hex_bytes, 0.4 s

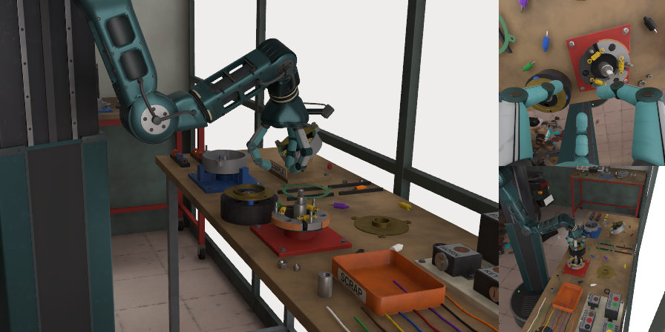R 76 340 1262, 0 100 1, -37 1 -93, 56, tips 0 -42 150, 29 17 140, -29 17 140. Base. Camera 480, 0 26 97, 100 -2 0

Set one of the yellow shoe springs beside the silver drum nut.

A2D93F8017FD7F6CABC5B80088A79B7D17DF8028307DF802800800800
